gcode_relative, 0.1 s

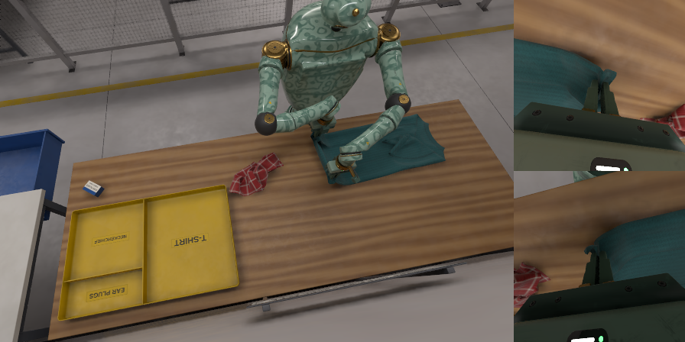R 316 -66 76, 0 -6 -100, -4 100 -6, 3. L 543 -56 76, 0 -8 -100, 4 -100 8, 7. Base. Camera 943 -457 1137, -42 5 -91, 18 98 -3

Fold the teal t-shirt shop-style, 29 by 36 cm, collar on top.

T1 G91 G1 X-0.5 Y0.3 Z0.3 A0.0 B0.0 C0.0 S0.0
T2 G91 G1 X0.1 Y0.3 Z0.4 A0.0 B0.0 C0.0 S4.4
